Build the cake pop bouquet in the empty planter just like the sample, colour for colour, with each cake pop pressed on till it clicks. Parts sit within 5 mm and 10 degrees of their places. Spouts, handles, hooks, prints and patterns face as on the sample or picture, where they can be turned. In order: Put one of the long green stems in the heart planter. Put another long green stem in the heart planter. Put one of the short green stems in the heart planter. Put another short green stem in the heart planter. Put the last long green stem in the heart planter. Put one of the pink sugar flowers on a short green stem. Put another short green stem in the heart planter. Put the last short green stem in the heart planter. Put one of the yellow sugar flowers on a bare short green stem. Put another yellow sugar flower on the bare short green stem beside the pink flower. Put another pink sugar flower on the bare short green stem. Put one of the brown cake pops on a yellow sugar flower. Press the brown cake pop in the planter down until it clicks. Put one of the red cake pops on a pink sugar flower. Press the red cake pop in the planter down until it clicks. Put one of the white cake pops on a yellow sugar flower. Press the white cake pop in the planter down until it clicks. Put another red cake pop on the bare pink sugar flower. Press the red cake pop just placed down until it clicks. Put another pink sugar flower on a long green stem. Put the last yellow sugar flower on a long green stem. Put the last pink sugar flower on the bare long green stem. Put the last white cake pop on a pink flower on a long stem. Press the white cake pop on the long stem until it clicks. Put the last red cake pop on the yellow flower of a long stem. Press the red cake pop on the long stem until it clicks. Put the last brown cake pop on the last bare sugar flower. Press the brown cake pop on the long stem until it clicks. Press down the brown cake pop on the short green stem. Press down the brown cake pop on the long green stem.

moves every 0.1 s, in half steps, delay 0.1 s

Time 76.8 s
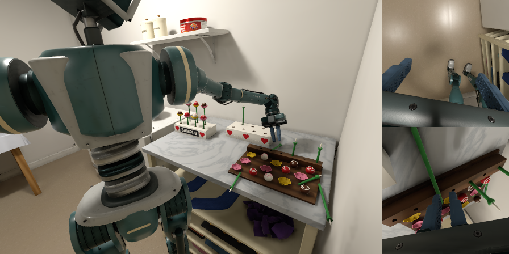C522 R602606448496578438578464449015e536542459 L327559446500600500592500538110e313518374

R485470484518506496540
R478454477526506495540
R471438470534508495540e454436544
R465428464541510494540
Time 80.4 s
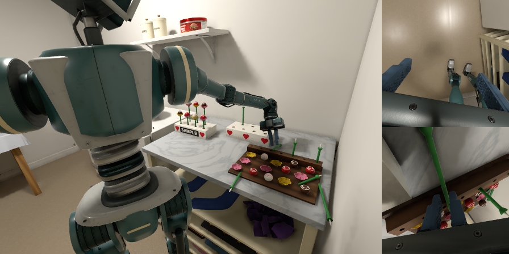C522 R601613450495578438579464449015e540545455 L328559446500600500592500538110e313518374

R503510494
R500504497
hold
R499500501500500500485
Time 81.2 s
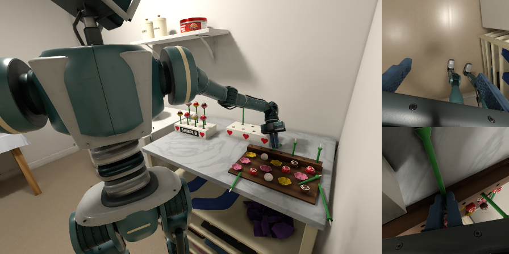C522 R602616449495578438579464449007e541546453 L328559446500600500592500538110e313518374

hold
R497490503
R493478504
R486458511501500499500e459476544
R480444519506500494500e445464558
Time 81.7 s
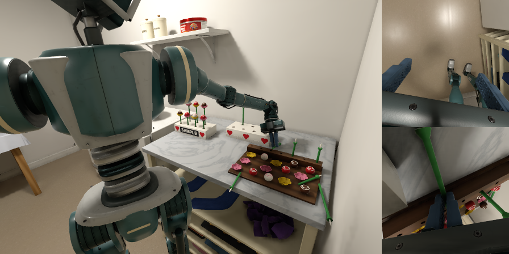C522 R601614449495578438579465449007e539545455 L328559446500600500592500538110e313518374

R474448533520500486500
R473462547537502478500
R476474553547502474500
R480484552549500473500
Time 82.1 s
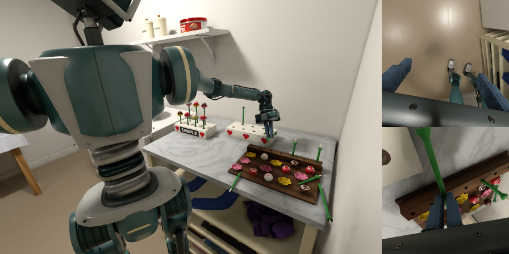C522 R596604457503587452575466443007e523536469 L327559446500600500592500538110e313518374

R483488552549498473500
R482488553550498474500
R480486552550496474500
R480484552550494474500
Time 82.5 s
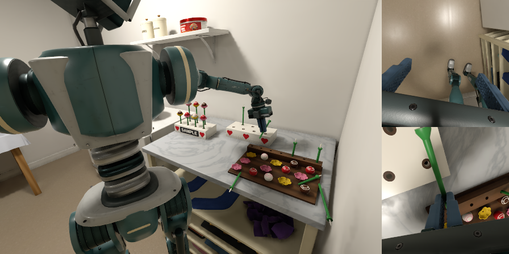C522 R592600468522597488570475432007e508526476 L328559446500600500592500538110e313518374

R480482555551492476500
R480482555551490476500
R479482556550488474500
R477480557547488474500
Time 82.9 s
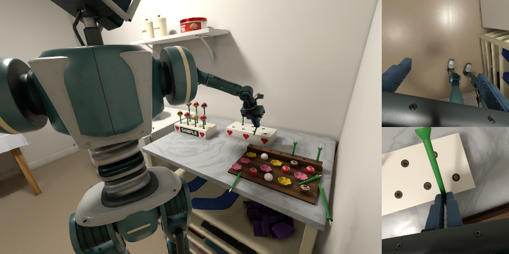C522 R587596480540588526570489429007e497519478 L328559446500600500592500538110e313518374

R478484555540488478500
R480488549533490482500
R484494535524492488500
R488496522516494493500
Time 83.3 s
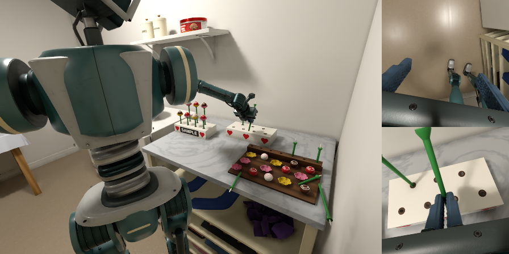C522 R582593491550569553575498434007e488526477 L327559446500600500592500538110e313518374

R494498511507498496500
hold
hold
hold
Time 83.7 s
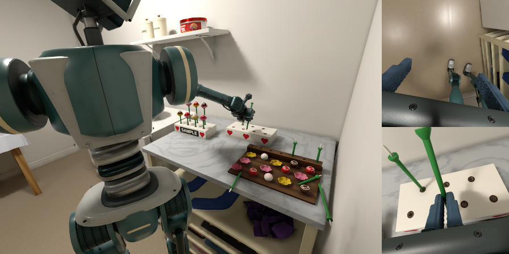C522 R581592495551563559576499435007e485529476 L328559446500600500592500538110e313518374

R508500509506500497500e506504500
R515500519513500490500e506516497
R523502527520500483500
R530502535525500479500
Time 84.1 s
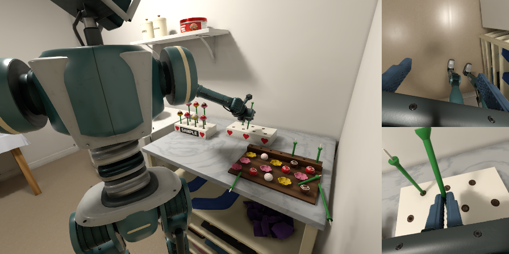C522 R582592496553558562576500435007e486531476 L327559446500600500592500538110e313518374

R534500539527500477500
R533500538527500477500
R525500529522500482500e515544483
R517500517514500489500e513524490
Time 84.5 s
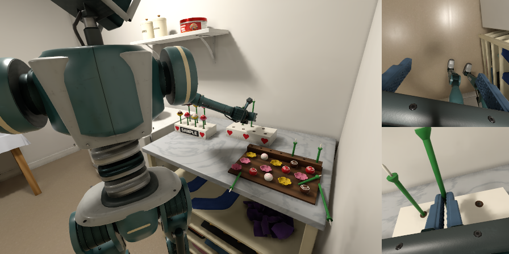C522 R590593505560536571576500435007e488544472 L328559446500600500592500538110e313518374

R508498509509500495500
hold
hold
R500500500
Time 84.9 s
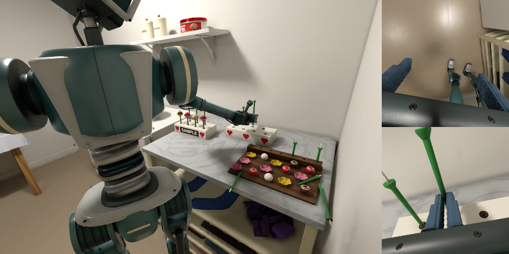C522 R592593507562527574576501435007e489547470 L327559446500600500592500538110e313518374

hold
R500504500
R500508500
R500510500
R500510500
R500512500
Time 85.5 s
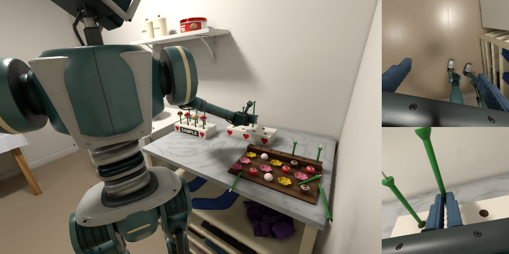C522 R592594507562527574576501435007e489548470 L328559446500600500592500538110e313518374

R500512500
R500510500
R499512499
R499512499
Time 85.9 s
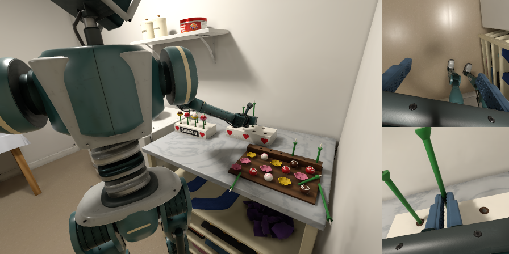C522 R592596507562527574576501435007e490550469 L328559446500600500592500538110e313518374

R500512500
R500510500
R500510500
R499512499e503500500
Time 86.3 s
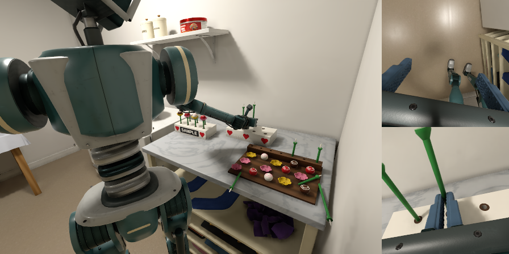C522 R592599507562527574576501435007e490551468 L328559446500600500592500538110e313518374

R499510499
R499512499
R500512497
R500512500
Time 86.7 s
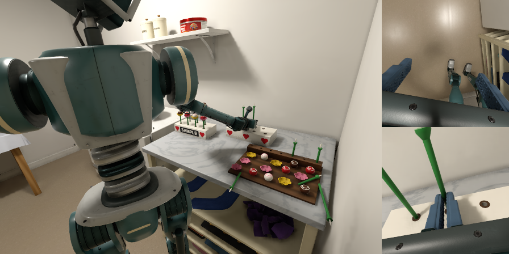C522 R592601507562527574576501435007e491552468 L328559446500600500592500538110e313518374

R499512499
R499510499
R499512499
R499512499
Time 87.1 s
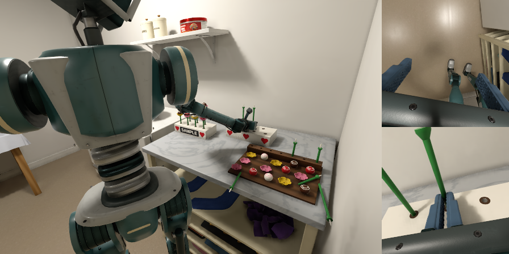C522 R592604507562527574576501435007e491554467 L328559446500600500592500538110e313518374

R499512499497500500500
R500500500499500501500
R500500500499500501500
hold
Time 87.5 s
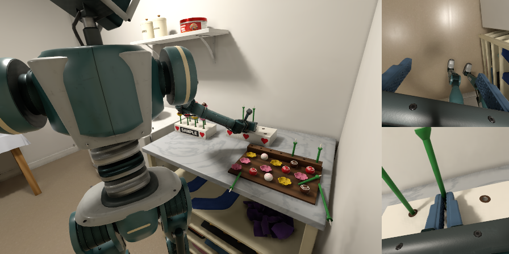C522 R592604507562527574576501435007e491555466 L327559446500600501592500538110e313518374

hold
hold
hold
R499500499500500500514
hold
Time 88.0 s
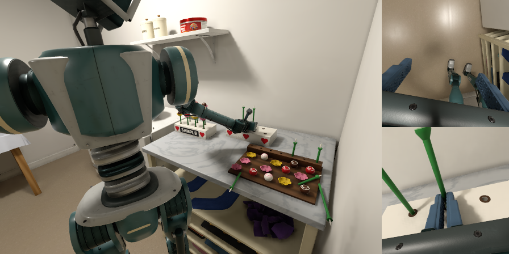C522 R592604507562527574576501435007e491555466 L328559446500600500592500538110e313518374

hold
hold
hold
hold
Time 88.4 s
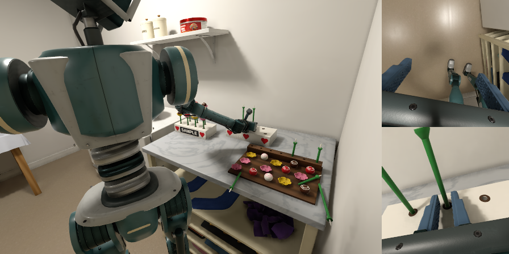C522 R592604507562527574576501435021e491555466 L328559446500600500592500538110e313518374

hold
R495496491
R486490480499500501510
R475480463497502503500
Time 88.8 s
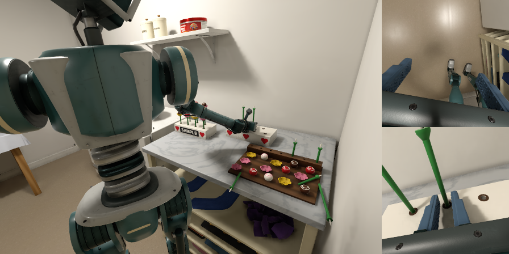C522 R591604506562527573576501435021e491555466 L328559446500600500592500538110e313518374

R476474443493508504500e466474511
R506478420486522514500e491452525
R540484403477536525500e526432536
R556490397475542532500e554414539
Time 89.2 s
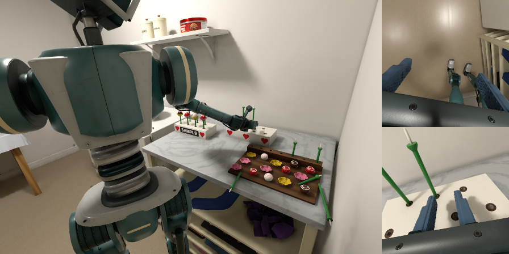C522 R590599491567538563568501427031e485548469 L327560446500600500592500538110e313518374

R558490395475544535500e576400536
R556490394478544538500e593392525
R553488394481542538500e606386510
R551488396485542539500e622378489 Le500502500
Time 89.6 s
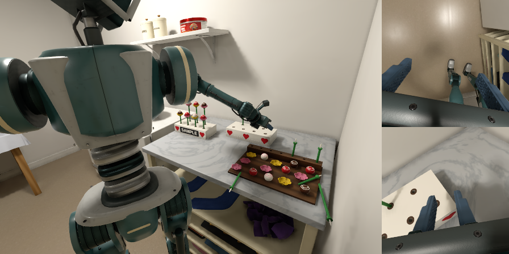C522 R602597468569565531540501409031e501528476 L327559446500600500592500538110e313518374

R548488399486542541500
R540488409489538538500
R534490420494532534500
R536490424498530532500e579464447
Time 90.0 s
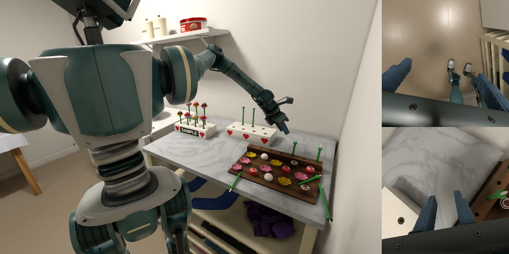C522 R612594447553585507511501401031e527502470 L328559446500600500592500538110e313518374

R539490419501534535500e562510460
R539486413501538538500
R539484408503542541500
R540484409506542541500
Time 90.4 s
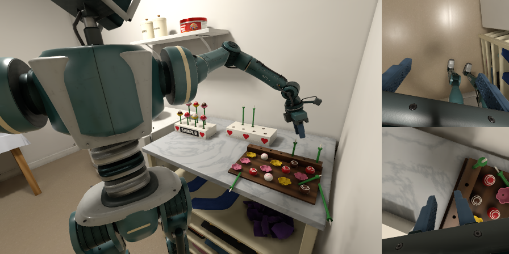C522 R621591429528596497484501401031e543500459 L327559447500600500592500538110e313518374

R536484419508536534500
R528486437508528526500
R518492461507520519500
R510496479505512511500
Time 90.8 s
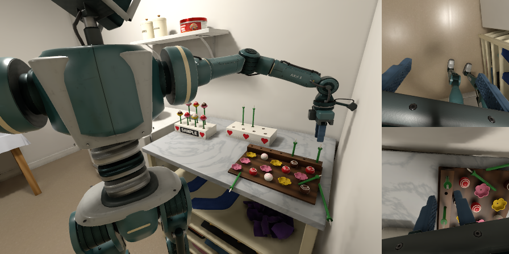C522 R628588413503600498460499408031e559509443 L328559446500600501592500538110e313518374

R506498492
hold
hold
R500502500
R499512501
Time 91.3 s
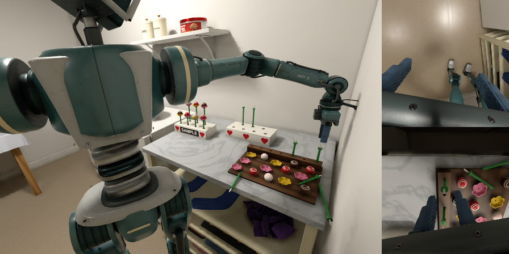C522 R629588411500600499457499410031e562511438 L327559446500600500592500538110e313518374

R498524504
R498538504
R500546503
R503540500
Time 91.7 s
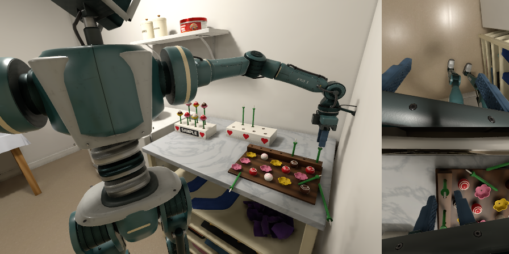C522 R629594411500600500457500410031e563511437 L327559446500600500592500538110e313518374

R501526499
R500512500
R499504501
hold
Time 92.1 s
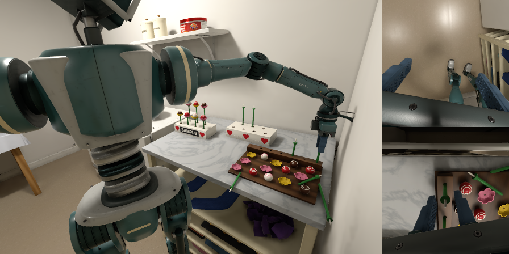C522 R629599412500600500457500410031e564513434 L328559446500600500592500538110e313518374

R500500500500500500478
hold
hold
hold
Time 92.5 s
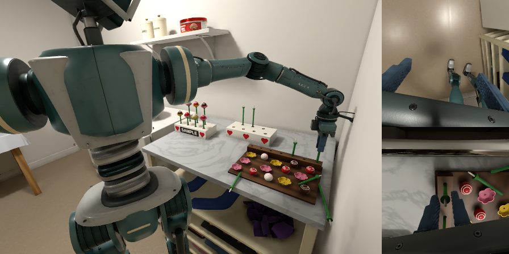C522 R629599412500600500457500410017e564513434 L328559446500600500592500538110e313518374

hold
hold
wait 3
R500490500
R500476500
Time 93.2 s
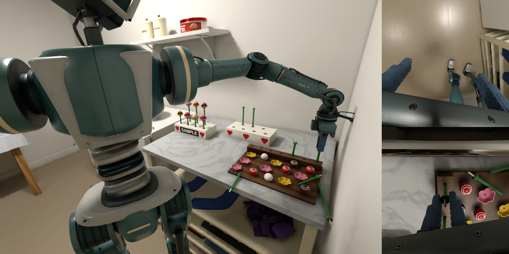C522 R629599411500600500457500410015e564513434 L328559446500600500592500538110e313518374

R500456500
R498440504500498500500
R485430522500490500500
R472432546500482500500
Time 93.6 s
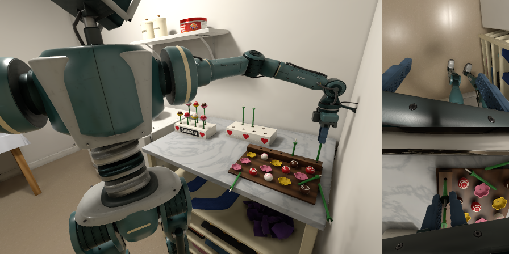C522 R628588412500600500458500409015e562511438 L328559446500600500592500538110e313518374

R457458571500472500500
R446488588499462501500
R441502595499458501500e443470560
R443504596500460503500
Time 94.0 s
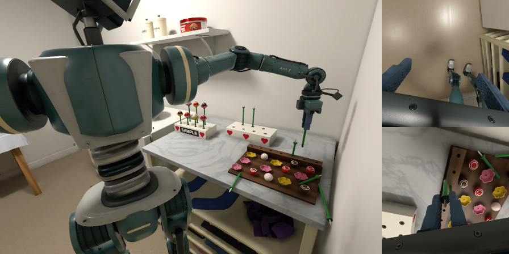C522 R618581429501600499481499402015e552505452 L327559446500600500592500538110e313518374

R441504598501460501500
R440504596500458500500
R441504598500460500500
R443504596499460501500e440484533
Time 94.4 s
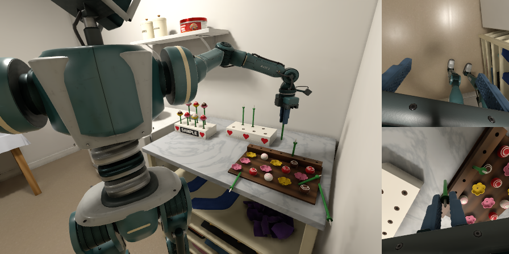C522 R605582450501600500512500401015e538500463 L328559446500600500592500538110e313518374

R441504595499460501500
R443502596501460501500
R443502596501458501500
R443502596500458500500e450500520
